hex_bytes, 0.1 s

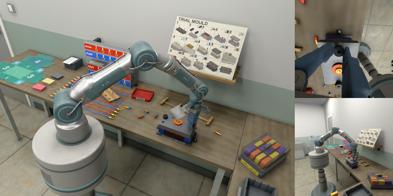R 267 939 998, -6 100 -6, -65 -9 -76, 27. Camera 1059, 1 60 80, 100 -2 0

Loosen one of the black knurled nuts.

82B8037FF7FC835586CD5
